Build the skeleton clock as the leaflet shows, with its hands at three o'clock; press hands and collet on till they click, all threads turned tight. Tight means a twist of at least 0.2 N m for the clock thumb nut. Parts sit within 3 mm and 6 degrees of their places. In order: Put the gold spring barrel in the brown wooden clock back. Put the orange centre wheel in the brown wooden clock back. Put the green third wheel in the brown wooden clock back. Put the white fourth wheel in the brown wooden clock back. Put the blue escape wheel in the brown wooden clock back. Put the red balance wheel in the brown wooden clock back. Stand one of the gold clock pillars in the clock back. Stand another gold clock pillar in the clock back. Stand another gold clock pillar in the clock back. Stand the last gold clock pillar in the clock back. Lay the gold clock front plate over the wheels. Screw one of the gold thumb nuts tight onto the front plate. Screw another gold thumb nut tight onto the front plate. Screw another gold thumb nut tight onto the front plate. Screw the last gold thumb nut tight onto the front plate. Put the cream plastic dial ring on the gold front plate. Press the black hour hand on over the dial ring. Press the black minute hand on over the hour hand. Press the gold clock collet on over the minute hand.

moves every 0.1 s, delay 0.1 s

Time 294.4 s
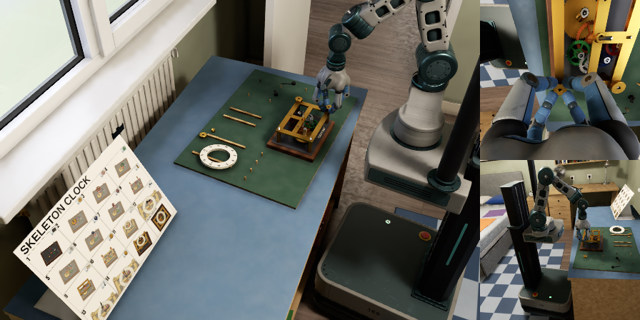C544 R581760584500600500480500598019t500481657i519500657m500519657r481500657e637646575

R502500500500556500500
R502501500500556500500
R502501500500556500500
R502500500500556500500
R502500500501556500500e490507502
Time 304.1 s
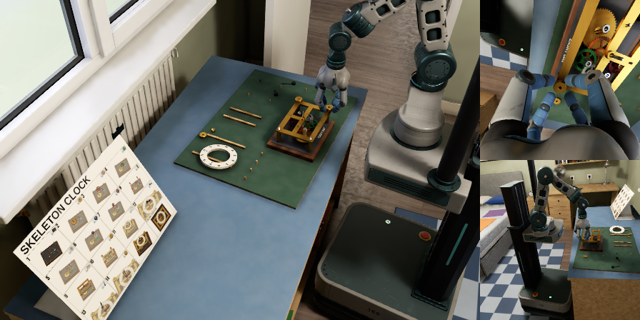C544 R581759585500600500431500573032t500474657i526500658m500525657r474500657e638645575

R500501499500447500500
R501500499500447500500
R502500499500447500500
R501500499500447500500
R501501499500448500500
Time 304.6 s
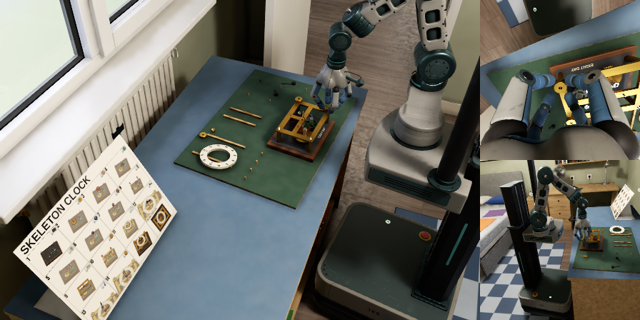C544 R581759585500600500401500484032t500474657i526500658m500525657r474500657e638645576

R501500499500448500500
R501500499501447500500e488506502
R502500499501447500500
R502500499500447500500
R501501499500447500500
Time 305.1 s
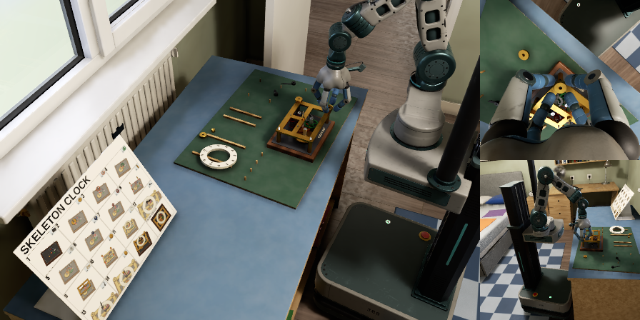C544 R581759585500600500457500410032t500474657i526500658m500525657r474500657e638645575

R501501499500447500500
R501500499500447501500
R501501499500448500500
R501501499500448500500
R501500499500451500500
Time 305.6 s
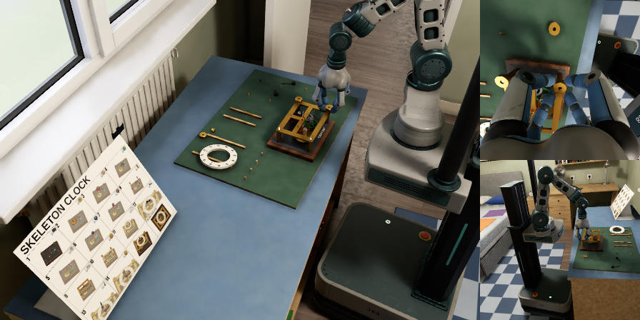C544 R581759584500600500550500414032t500474657i526500658m500525657r474500657e637644576

R502500499500468500500
hold
hold
hold
R501503499500492501500t500505500i495500500m500496500r504500500
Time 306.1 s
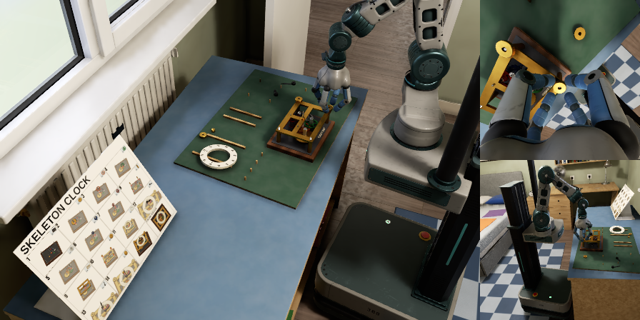C544 R581759584500600500584500446032t500474657i526500658m500525657r474500657e637644576

R501505499500485501500
R501504499i495500500r504500500
R501502499501502500500t500505500i495500500m500496500r504500500
R501501499501524500500t500505500i495500500m500496500r504500500
R501500499500544500500t500499500i495500500r504500500
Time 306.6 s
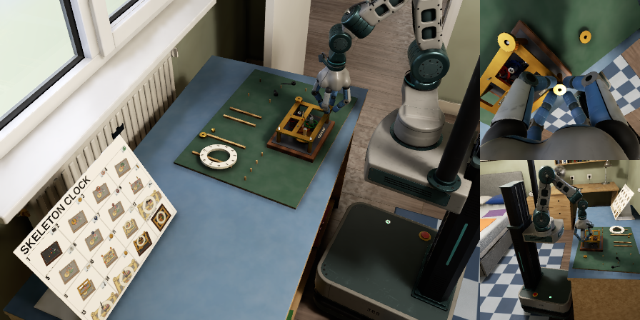C544 R581760585500600500590500456023t500479657i520500658m500521657r478500657e636644576

R502500499500553500500t500502499i497500498m500498499r502500499e489507502
R502501499500555500500t500505497i492500496m500494497r506500497
R501501499500556500500t500508496i488500493m500489494r511500494
R500501499500556500500t500509496i488500494m500489494r513500494
R501500499500555500500t500508497
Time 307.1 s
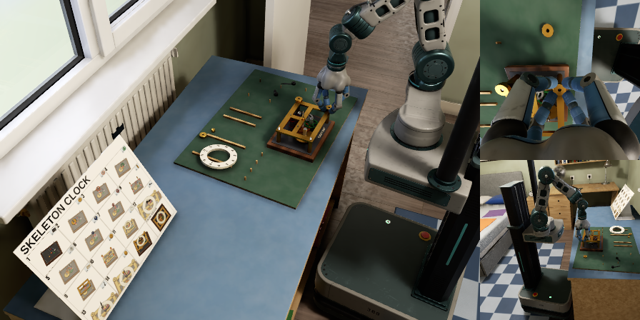C544 R581761585500600500520500402019t500481657i518500657m500520657r480500657e636645576

R501500499500555501500t500507497r511500495
R501500499500556500500
R501500500500556500500m500489495
R501500500500556500500
R501500500500556500500e489506503
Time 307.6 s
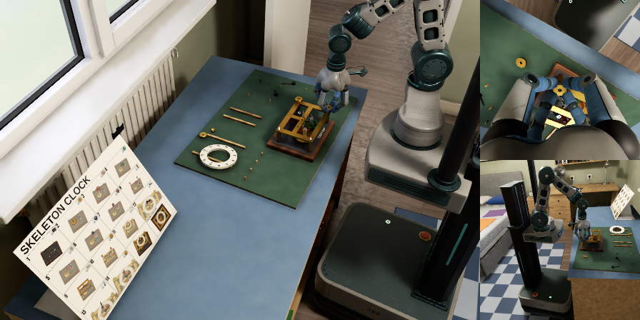C544 R581761584500600500427500432019t500482657i518500657m500520657r480500657e636645576

R501500500500556500500
R501500500500555501500
R501500500500555500500
R501500500500556500500
R501500500500556500500
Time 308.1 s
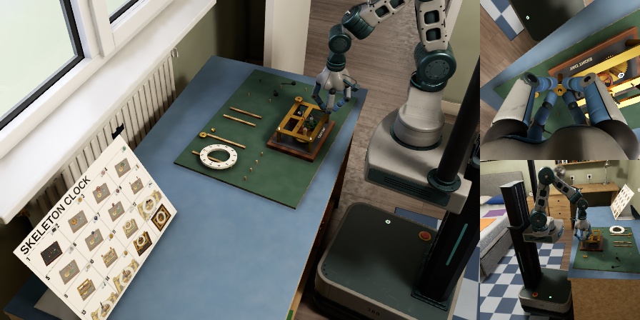C544 R581761584500600500403500526019t500482657i518500657m500519657r480500657e637645576

R502500500501556500500
R502500500501556500500e490506502
R502500500500556500500
R502499500500556500500
R502500500500555500500
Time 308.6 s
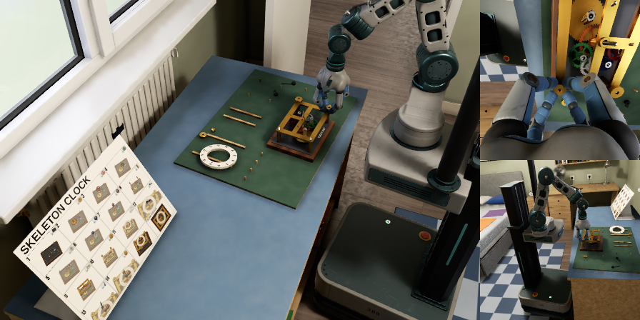C544 R581761584500600500472500596019t500482657i518500657m500519657r480500657e637646575

R502500500500555500500
R503499500500556500500e491506502
R502500500500556500500
R503500499501556500500
R502500499501555500500
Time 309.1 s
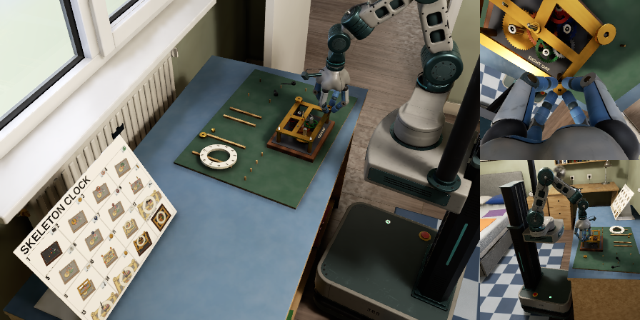C544 R581761584500600499567500574019t500481657i518500657m500519657r480500657e637647575

R502499499500552500500
R502499499500533500500
R502500499500512500500
hold
R502499499500500500500
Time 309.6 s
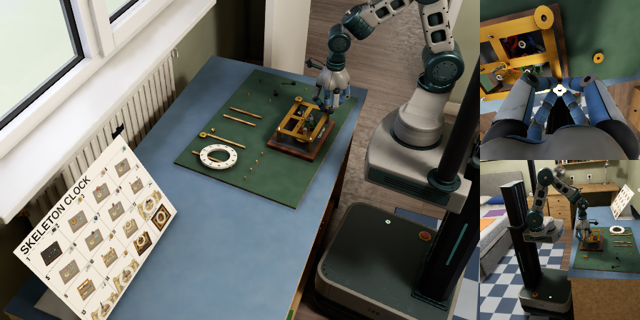C544 R581761585500600500599500514019t500481657i518500657m500519657r480500657e638647574

hold
R502499499500499500500t500506497i492501496m500492497r509501496
R502497499500492500500t500502499i497500499m500497499r503500499
R502495499500482500500t500499500i501500500m500501500r499500500
R502495499500467500500t500497500i503500500m500503500r497500500
R502497499500454500500t500496500i504500500m500505500r495500500
